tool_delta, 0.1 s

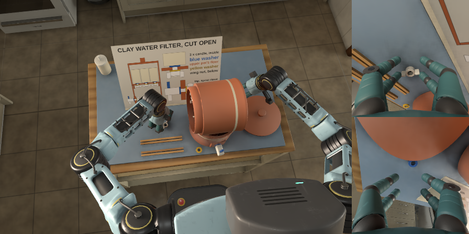R 302 1036 483, -16 95 28, -84 2 -54, 44, tips 18 -30 131, 19 30 131, -19 30 131, -19 -31 131. L -64 1085 344, 7 100 -4, 54 -1 84, 36, tips 19 26 131, 19 -26 131, -19 -27 130, -19 27 131. Base. Camera 1941, 0 95 32, 100 0 0

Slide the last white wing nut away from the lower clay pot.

R500500501500500500499i500500500m500499500r500500500 L510493499501501507499t500500500i500500501m500506499r500495499 B500500500
